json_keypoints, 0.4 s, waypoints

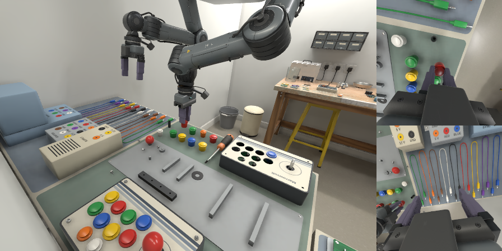R 275 -290 223, 17 0 -99, 0 -100 0, 94. L 196 -47 54, 0 -1 -100, -100 0 0, 23. Base. Camera 750 375 400, -71 -51 -48, -60 80 4
{"right": {"points": [254.5, -290.0, 341.2, 274.6, -232.9, 222.9, 274.8, -346.9, 222.9]}, "left": {"points": [196.1, -46.3, 174.0, 174.5, -47.2, 54.0, 217.7, -47.1, 54.0]}, "base": [0.0, 0.0, 0.000]}

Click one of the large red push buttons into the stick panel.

{"right": {"points": [254.8, -289.8, 340.9, 274.9, -232.7, 222.7, 275.2, -346.7, 222.6]}, "left": {"points": [207.8, 32.3, 212.6, 197.7, 31.9, 92.6, 218.1, 32.0, 92.6]}, "base": [0.0, 0.1, 0.000]}
